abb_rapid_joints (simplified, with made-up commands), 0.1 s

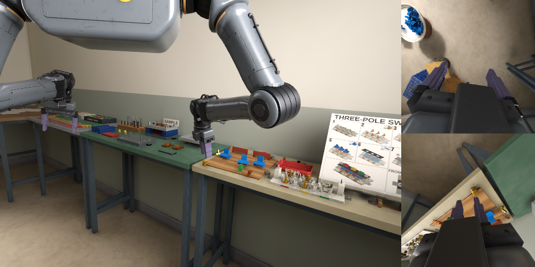R joints -27 29 -19 124 9 -82 -92, 295 -272 66, 23 -18 -96, 89 43 13, 28. L joints -23 15 3 129 14 -100 13, 314 357 140, 10 20 -97, 38 -91 -15, 94. Torso joints 572. Base. Camera -573 -210 334, 98 -4 -21, -3 -100 5
T_ROB_R: MoveAbsJ [-27.3,28.7,-19.2,124.1,9.2,-81.6,-92.1], v10, fine, tool0;
T_ROB_R: g_MoveTo 27.6;
T_ROB_L: MoveAbsJ [-23.4,14.8,2.8,128.8,13.8,-100.5,12.5], v10, fine, tool0;
T_ROB_L: g_MoveTo 94.0;
Set_torso [571.7];
Set_base [0.0,0.0,0.0];

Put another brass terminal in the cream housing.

T_ROB_R: MoveAbsJ [-21.2,34.5,-28.7,121.7,6.6,-81.4,-91.5], v400, fine, tool0;
T_ROB_L: MoveAbsJ [-23.6,14.7,2.9,128.9,13.8,-100.4,12.4], v10, fine, tool0;
Set_base [-0.1,0.0,0.0];
